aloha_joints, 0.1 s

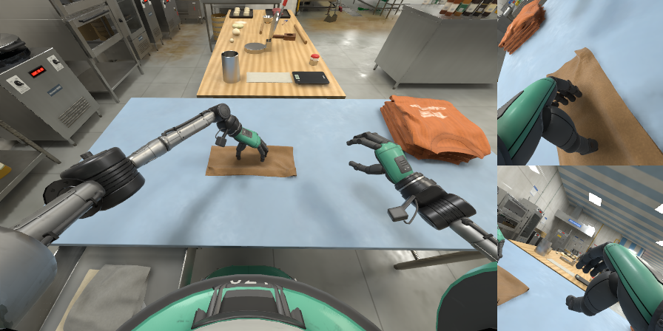R joints -43 54 23 123 12 12 43, 441 -312 963, 72 32 -62, 59 18 78, 49, tips 15 15 124, 21 79 126, 4 79 126, -12 80 122, -28 82 109. L joints 63 15 -67 56 91 -65 -65, 542 -8 823, -1 0 -100, 4 100 0, 79, tips 14 0 124, 22 -94 126, 4 -94 125, -13 -94 122, -27 -92 108. Torso joints 287. Base. Head 0 48. Camera 113 0 1334, 61 0 -79, 0 -100 0
[1.106, 0.259, -1.167, 0.976, 1.586, -1.138, -1.129, 0.82, 0.014, 0.000, 0.124, 0.022, -0.094, 0.126, 0.004, -0.094, 0.125, -0.013, -0.094, 0.122, -0.027, -0.092, 0.108, -0.754, 0.934, 0.403, 2.142, 0.217, 0.207, 0.757, 0.51, 0.015, 0.015, 0.124, 0.021, 0.079, 0.126, 0.004, 0.079, 0.126, -0.012, 0.080, 0.122, -0.028, 0.082, 0.109, 0.287, 0.000, 0.000, 0.000, 0.000, 0.838]

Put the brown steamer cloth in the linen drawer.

[1.099, 0.245, -1.167, 0.955, 1.584, -1.130, -1.143, 0.82, 0.015, -0.001, 0.124, 0.021, -0.093, 0.126, 0.004, -0.094, 0.125, -0.013, -0.094, 0.122, -0.028, -0.095, 0.107, -0.754, 0.934, 0.403, 2.142, 0.217, 0.207, 0.757, 0.51, 0.015, 0.015, 0.124, 0.021, 0.078, 0.126, 0.004, 0.080, 0.126, -0.012, 0.079, 0.122, -0.027, 0.081, 0.109, 0.287, 0.000, 0.000, 0.000, -0.001, 0.837]
